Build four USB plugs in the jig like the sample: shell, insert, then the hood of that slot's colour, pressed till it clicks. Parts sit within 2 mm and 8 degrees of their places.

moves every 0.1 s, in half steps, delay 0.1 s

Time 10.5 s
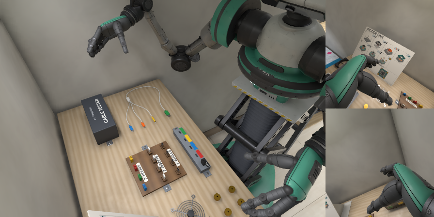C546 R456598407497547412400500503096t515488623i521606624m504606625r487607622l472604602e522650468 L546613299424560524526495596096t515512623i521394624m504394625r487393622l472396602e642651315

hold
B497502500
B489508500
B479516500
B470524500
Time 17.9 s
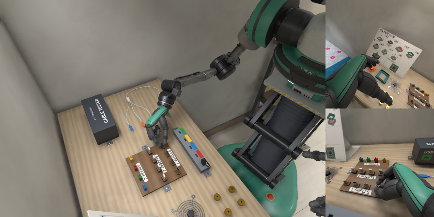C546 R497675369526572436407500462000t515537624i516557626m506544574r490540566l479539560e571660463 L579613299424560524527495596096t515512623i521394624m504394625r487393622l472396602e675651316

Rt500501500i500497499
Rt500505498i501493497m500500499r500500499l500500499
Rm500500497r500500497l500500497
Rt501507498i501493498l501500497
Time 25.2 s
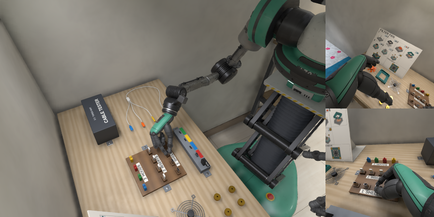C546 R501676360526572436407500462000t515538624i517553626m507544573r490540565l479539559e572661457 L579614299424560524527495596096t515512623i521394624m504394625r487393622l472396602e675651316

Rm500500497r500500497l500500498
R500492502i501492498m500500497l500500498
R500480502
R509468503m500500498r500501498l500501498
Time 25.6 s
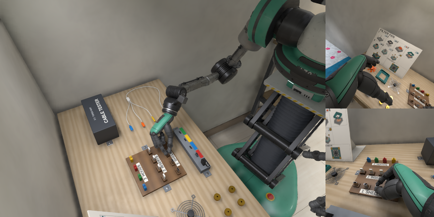C546 R502675360526572436407500462000t515539624i516554626m507544568r490540561l479540555e571661457 L579614299424560524527495596096t515512623i521394624m504394625r487393622l472396602e675651316

R528462507
R555468514
R581484522e558514530
R589496523
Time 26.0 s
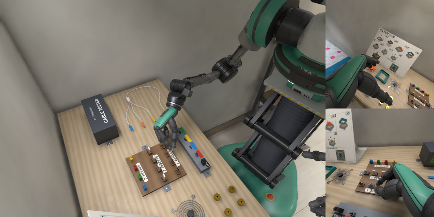C546 R507668362526572436407499462000t515538624i516553626m507544567r491541559l479540554e574662460 L579614299424560524527495596096t515512623i521394624m504394625r487393622l472396602e675651316

R578502518
R553502513
hold
R504500501
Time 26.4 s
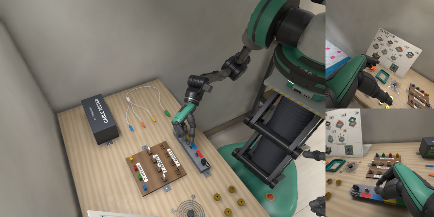C546 R523668366525572436407499463000t515538624i516553626m507544567r491541559l479540554e586664466 L579613299424560524527495596096t515512623i521394624m504394625r487393622l472396602e675651315

hold
hold
R502506500500506500500
R504514499498510502500
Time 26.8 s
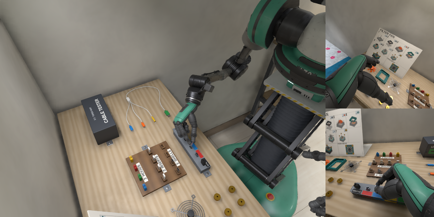C546 R523668366526572436407499463000t515538624i516553626m507544567r491541559l479540554e587664466 L579613299424560524527495596096t515512623i521394624m504394625r487393622l472396602e675651315

R504518499499512504500
R502516500499512504500
R502514500
R502510500
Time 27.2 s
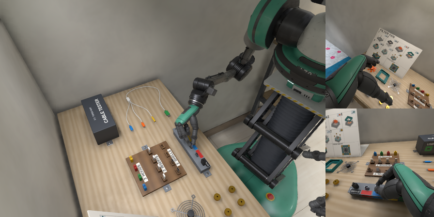C546 R524672366519572433405497470000t515538624i516553626m507544567r491541559l479540554e592665466 L579613299424560524527495596096t515512623i521394624m504394625r487393622l472396602e675651315

R500512500
R500514500
hold
hold
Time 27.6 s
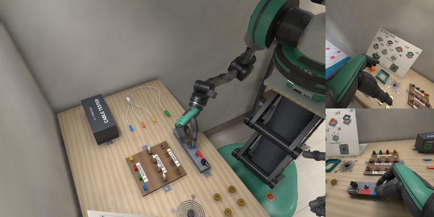C546 R524674366518572433404497471000t515538624i516553626m507544567r491541559l479540554e594665466 L579613299424560524527495596096t515512623i521394624m504394625r487393622l472396602e675651315

hold
R500502500t500505499i501494498
Rt500502500i500498500
Rt500499500i500501500
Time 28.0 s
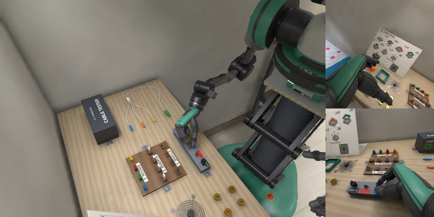C546 R524674366518572433404497471000t515539624i516554626m507544567r491541559l479540554e594665466 L579613299424560524527495596096t515512623i521394624m504394625r487393622l472396602e675651315

Rt500498500i500501500
Rt500498500i500502500
Rt499497500i499504500
Rt499494500i499509500m500500501r500500501l500500501
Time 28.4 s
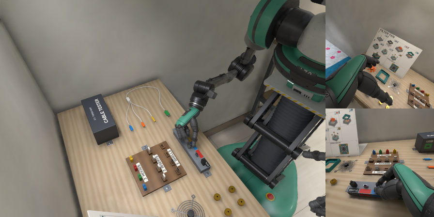C546 R524675366518572433404497471000t516536624i516554626m507544567r491541559l479540554e594665466 L579614299424560524527495596096t515512623i521394624m504394625r487393622l472396602e675651315

Rt499491500i499513498m500499504r500500502l500499502
Rt498490500i499509498m500499505l500499504
Rt498491500i499504499m500500502r500500502l500499504
R500496500i500499501m500500502r500500502
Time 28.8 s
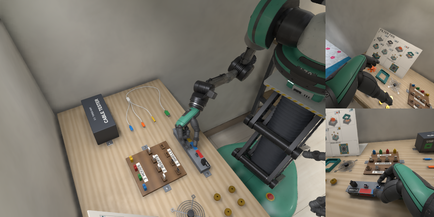C546 R524675366518572433404497471010t516529624i515564625m507543571r491541562l478539557e594665466 L579613299424560524527495596096t515512623i521394624m504394625r487393622l472396602e675651315

R500478500t498495500m500500502
R495456497t499500500r499500502l501500501
R472454479498496498500t500505501m499500502
R446466457495492497500t501506501r500500502
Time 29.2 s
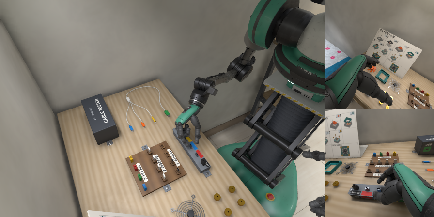C546 R523669365519572433405497470013t514525624i516563626m507543573r490541564l479539559e592665465 L579613299424560524527495596096t515512623i521394624m504394625r487393622l472396602e675651315

R427488444493490493500r500500502
R422506441493488493500
R441524456495492495500
R465536474498496498500
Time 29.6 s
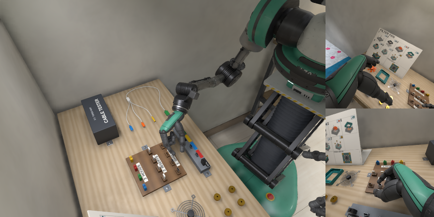C546 R509667354527568432407500463008t515531625i516563626m506543574r490541566l479539559e576664455 L579614299424560524526495596096t515512623i521394624m504394625r487393622l472396602e675651315

R486540488
R495532497
R500520500
hold
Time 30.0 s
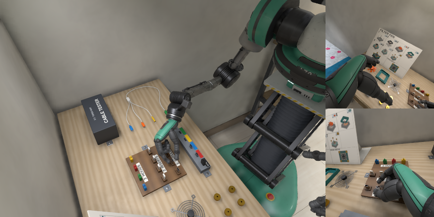C546 R506675351528567432407500462007t515531625i516563626m506543574r490541566l479539559e573663452 L579613299424560524527495596096t515512623i521394624m504394625r487393622l472396602e675651315

hold
hold
R500500500t500504500i500496500
R500502500t500506500i500494500
Rt500506500i501494500
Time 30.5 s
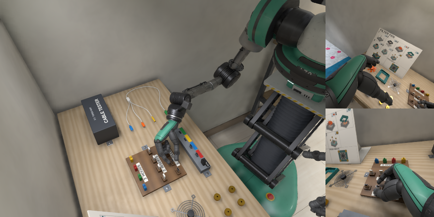C546 R506675351528567432407500462003t515534625i516560626m506543574r490541566l479539559e574663452 L579613299424560524527495596096t515512623i521394624m504394625r487393622l472396602e675651315

Rt500506500i501494500
R500500502t500506500i501494500
hold
Rt500505498i501494498m500500499r500500499
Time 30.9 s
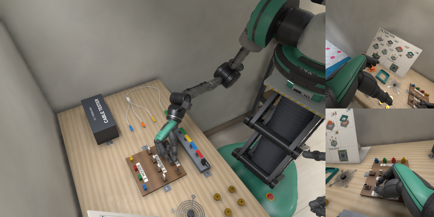C546 R506675351528567431407500462000t515538626i516555627m506543574r490541566l479539559e574663452 L579613299424560524527495596096t515512623i521394624m504394625r487393622l472396602e675651315

Rt500507497i501493497m501500497r500500497l500500498
Rt500510497i501492497
Rm500500497r500500497l500500497
R500498500i501491498m500500497r500500497
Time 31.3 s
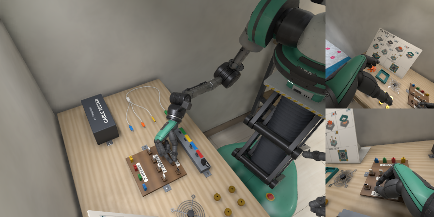C546 R506676351528567432407500462000t515540625i516555626m507543571r490541563l479539557e574663452 L579614299424560524527495596096t515512623i521394624m504394625r487393622l472396602e675651315

R500490500m500500497l501501498
R500480500
R503466508m500501498r500501498l500501498
R512462520
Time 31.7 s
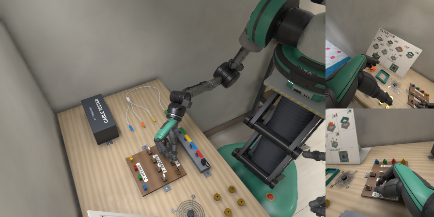C546 R506672352528567432407500462000t515539625i516554626m506544568r490541560l479540555e573663452 L579614299424560524527495596096t515512623i521394624m504394625r487393622l472396602e675651315

R524472544
R536486565
R544496577
R545500579
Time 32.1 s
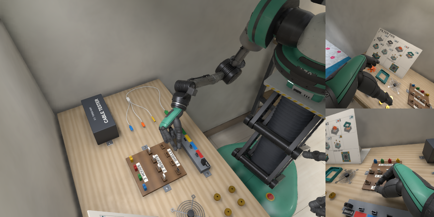C546 R512668362527568432407500463000t515539625i516554626m506544567r490541559l478540554e577663459 L579614299424560524527495596096t515512623i521394624m504394625r487393622l472396602e675651315

R538502566
R529502550
R515502526
hold
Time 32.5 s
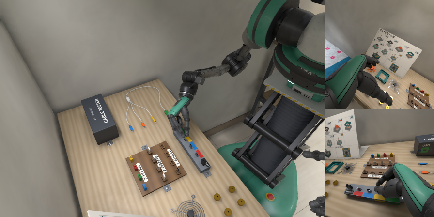C546 R519668375528567432407500462000t515539625i516554626m506544567r490541559l478540554e588662473 L579613300424560524527495596096t515512623i521394624m504394625r487393622l472396602e675651315

R500500500
R500500500
hold
R502506502500502500500
R502512502
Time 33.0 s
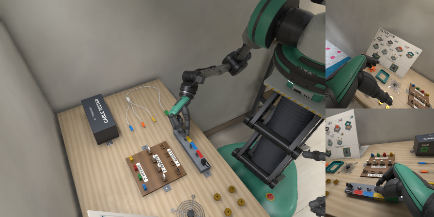C546 R519668375528567432407500462000t515539625i516554626m506544567r490541559l478540554e587662473 L579614299424560524527495596096t515512623i521394624m504394625r487393622l472396602e675651315

R502516500500504498500
R502516500
R502512500
R502510500t502509497m500500499
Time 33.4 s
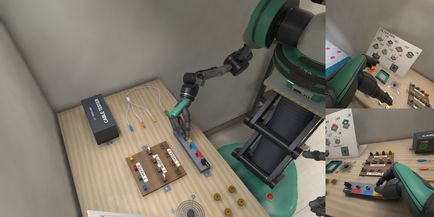C546 R519671375527567431407501464000t515539625i516554626m506544567r490541559l478540554e590662473 L579613299424560524527495596096t515512623i521394624m504394625r487393622l472396602e675651315

R502512500
R500514500
R500510500
hold
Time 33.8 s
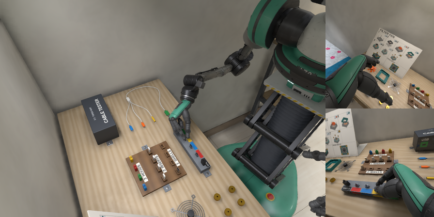C546 R520674375527567431407501464000t515539625i516554626m506544566r490541559l478540554e590662473 L579613299424560524527495596096t515512623i521394624m504394625r487393622l472396602e675651315

hold
Rt501507498i501494498
Rt500502499i500498499
Rt500499500i500501500
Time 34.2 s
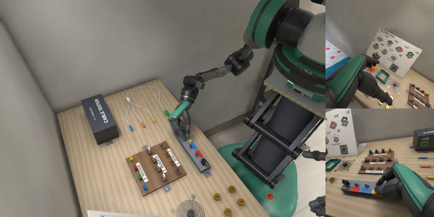C546 R520674375527567431407501464000t515539625i516554626m506544566r490541559l478540554e591662473 L579613299424560524527495596096t515512623i521394624m504394625r487393622l472396602e675651315

Rt500499500i500501500
Rt500498500i500502500
Rt500497500
Rt500495500i499505500m500500501r500500501l500500501
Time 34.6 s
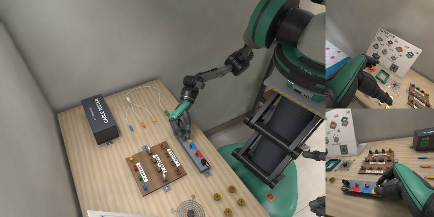C546 R520674375527567431407501464000t515537625i516556626m506544566r490541559l478540554e591662473 L579613299424560524527495596096t515512623i521394624m504394625r487393622l472396602e675651315

Rt500494499i499508499m500499503r500500502l500500502
Ri499506499m500499504l500500503
Rt500498500m500499504r500500502l500500502
R500496500i500501500m500499504r500500502l500500502
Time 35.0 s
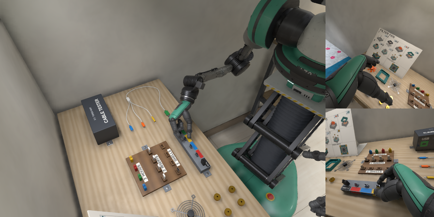C546 R520674375527567431407501464007t515531624i515563625m507543570r490541561l478540556e591662473 L579613299424560524527495596096t515512623i521394624m504394625r487393622l472396602e675651315

R500478500m500500502r500500502
R499458494i500499500m500500502r500500502l500500501
R490458465r500500502l501500501
R482468432m500501502r500500502
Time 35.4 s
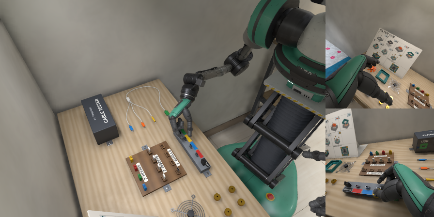C546 R519669374527567431407501464007t515531625i515563625m507543573r490541564l478540558e587663470 L579613300424560524527495596096t515512623i521394624m504394625r487393622l472396602e675651315

R474484409500498500500
R472496401500498502500r500499501l500499501
R472504401500498502500r500499501
R475508409498498502500
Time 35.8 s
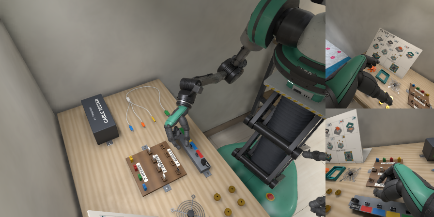C546 R515666357528567431407501463007t515531625i515562625m507544574r490541565l479540559e579664458 L579614299424560524526495596096t515512623i521394624m504394625r487393622l472396602e675651315

R482522434
R491538461
R495540485
R499532496e501500506
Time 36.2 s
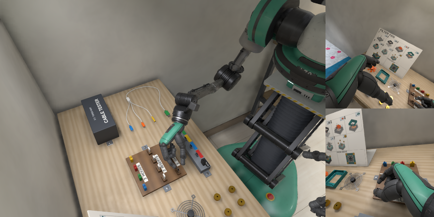C546 R510671343528567431407500462007t515531625i515562625m507544574r490540566l478539559e574663447 L579614299424560524526495596096t515512623i521394624m504394625r487393622l472396602e675651315

R500518502
R500508502
hold
hold
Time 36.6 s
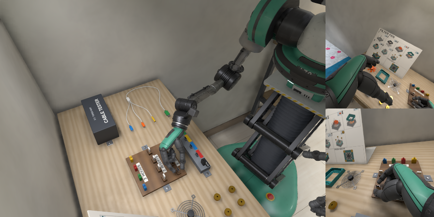C546 R510675342528567431407500462007t515531625i515562625m507544574r490540566l478539559e574663448 L579613299424560524527495596096t515512623i521394624m504394625r487393622l472396602e675651315

R500500500t500505499i500498500
R500502500t500507499i500496500
Ri500496500
Rt500504500i500495500
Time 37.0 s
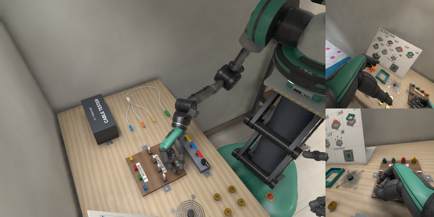C546 R510675342528567431407500462001t515536624i516560625m507544574r490540566l478539559e574663448 L579614299424560524527495596096t515512623i521394624m504394625r487393622l472396602e675651316

Rt500503500i500495500
Rt500503500i500495500
Ri501495500
Rt501503499i501496499m500500499
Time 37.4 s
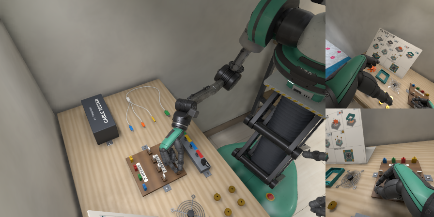C546 R510676342528567431407500462000t515538625i516555626m507544574r490540566l478539559e574663448 L579613299424560524527495596096t515512623i521394624m504394625r487393622l472396602e675651315

Rt501506498i501494497m500500497r500500497l501500498
hold
R500498500t501508498i501493498m500500497r500500497l501500497
R498488502t500507498m500500497r500500497
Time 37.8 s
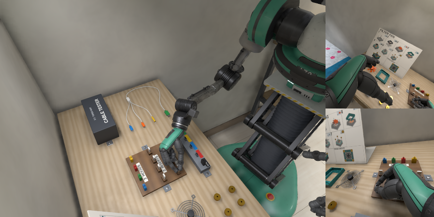C546 R510676342528567431407500462000t515539624i516555626m507544571r490540563l479539557e574663448 L579614299424560524527495596096t515512623i521394624m504394625r487393622l472396602e675651315

R499476504m500500497l500500498
R501466514
R503462530m500500497r500501498l500501498
R506472558
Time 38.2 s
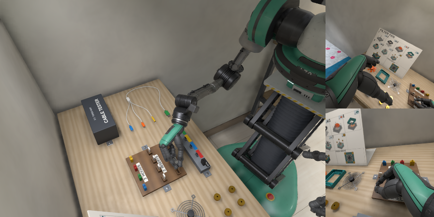C546 R510670344528567431407500463000t515539624i516555626m507544568r490540561l479540555e573663448 L579614299424560524527495596096t515512623i521394624m504394625r487393622l472396602e675651315

R509486582
R509498598
R511502604
R513502605
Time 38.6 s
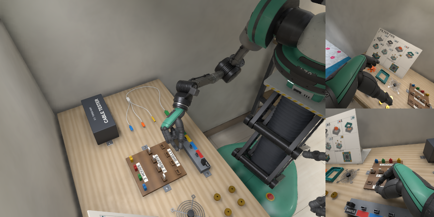C546 R512668365527567431407499463000t515539624i516555626m507544566r491541559l479540554e579662466 L579613300424560524527495596096t515512623i521394624m504394625r487393622l472396602e675651316

R512502601
R509502584500500498500
R505502562
R502500532
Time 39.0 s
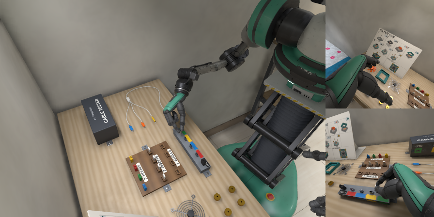C546 R515668382527567431407500463000t515539624i516555626m507544566r490541559l479540554e586659479 L579613300424560524527495596096t515512623i521394624m504394625r487393622l472396602e675651316

R500500510
hold
hold
R502506500500502502500
R502512502502506502500
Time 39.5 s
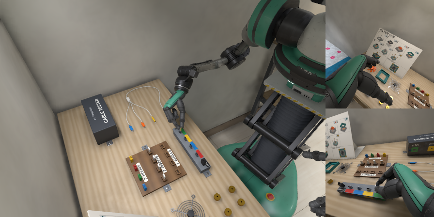C546 R515668384528567431407500463000t515539624i516555626m507544566r490541559l479540554e587658480 L579614299424560524527495596096t515512623i521394624m504394625r487393622l472396602e675651315

R504516501502506502500
R504514499500506502500
R502514500500504502500
R502512500
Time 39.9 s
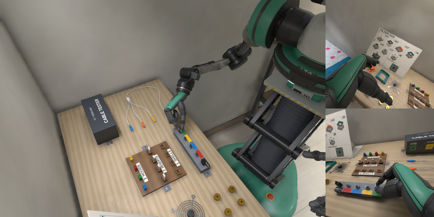C546 R515671384524568431406499466000t515539624i516555626m507544566r490541559l479540554e589659480 L579613299424560524527495596096t515512623i521394624m504394625r487393622l472396602e675651315

R500512500
R500514500t502506498r499501499
hold
hold
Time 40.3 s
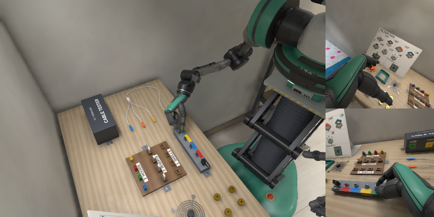C546 R515674384523568431406499467000t515539624i516555626m507544566r490541559l479540554e590659480 L579613299424560524527495596096t515512623i521394624m504394625r487393622l472396602e675651315

hold
Rt501503499i501496499
Rt500501500i499500500
Rt500499500i500501500
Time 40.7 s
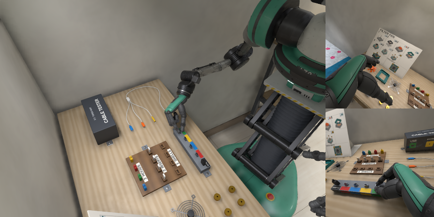C546 R515674384523568431406499467000t515539624i516555626m507544566r490542559l479541554e590659480 L579613299424560524527495596096t515512623i521394624m504394625r487393622l472396602e675651315

Rt500498500i500502500
Rt500498500i500502500
Rt500497500i499503500
Rt500493500i499507499m500500502r500500502l500500502
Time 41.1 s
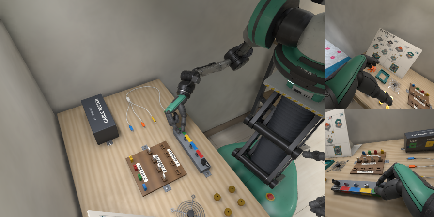C546 R515674384523568431406499467000t515537624i516558626m507544566r490542559l479541554e590659480 L579613299424560524527495596096t515512623i521394624m504394625r487393622l472396602e675651316

Ri499505499m500500505r500499505
Rm500500505
Ri500501500m499500505r500499504l500500502
R500488500m499500502r500500502
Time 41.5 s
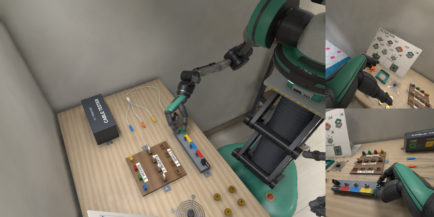C546 R515674384523568431406499467008t515531624i515563625m507544572r490540564l478540556e590659480 L579613299424560524527495596096t515512623i521394624m504394625r487393622l472396602e675651315

R498466500m500500502r500500502l500500502
R484454489502500502500t500501500
R458460469507498503500
R432476451513496504500l501499501
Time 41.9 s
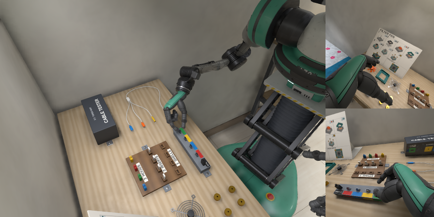C546 R511667381523570432406498467007t515531624i515563625m507544574r490540566l478540558e583659477 L580613300424560524526495596096t515512623i521394624m504394625r487393622l472396602e675651316

R416488442515496505500
R412496439517496505500
R414500438517496505500l500499501
R423506445515496505500
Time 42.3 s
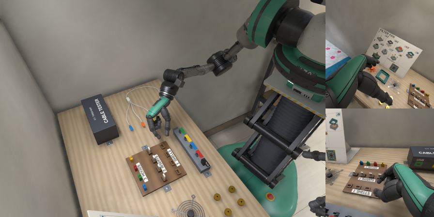C546 R493666369523578442407500463007t515531624i515563625m507544574r490540566l479539559e562656463 L579614299424560524526495596096t515512623i521394624m504394625r487393622l472396602e675651315

R442518458511498504500
R465528474505500503500
R486532488
R498526498
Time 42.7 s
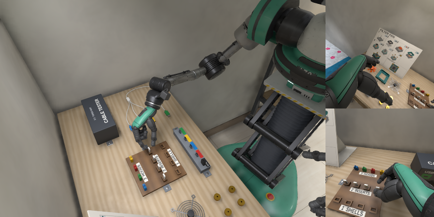C546 R484671363522581446407500462007t515531624i515563625m507544574r490540566l478539559e556654455 L579614299424560524526495596096t515512623i521394624m504394625r487393622l472396602e675651315

R502514500
hold
hold
hold
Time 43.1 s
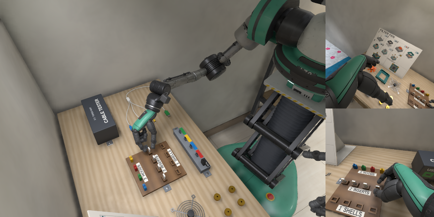C546 R485673363522581445407500463007t515531624i515563625m507544574r490540566l478539559e557654455 L579614299424560524527495596096t515512623i521394624m504394625r487393622l472396602e675651315

R500502500t500505500i500495500
hold
Rt500505500i501495500
Rt500504500i501495500
Rt500504500i501495500
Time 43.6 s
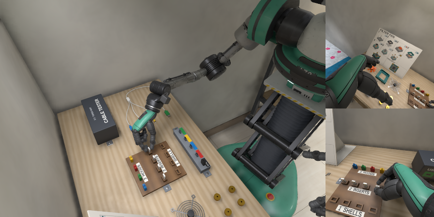C546 R485673363522581445407500463000t515537624i516557626m507544574r490540566l478539559e557654455 L579614299424560524527495596096t515512623i521394624m504394625r487393622l472396602e675651315

Rt500504500i501495500
Rt500502499i500498499
Rt500506497i500494497m500500499r500500499l501501499
Rt501509496i501491496m500500497r500500497l501501497
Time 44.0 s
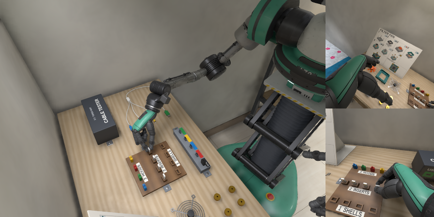C546 R485673363522581445407500463000t515538625i517555626m507544574r490540566l478539559e557654455 L579613299424560524527495596096t515512623i521394624m504394625r487393622l472396602e675651315

hold
Rt501508498m500500497r500500497l501500497
R500490502m500500497r500500497
R502478502m500500497l500500498
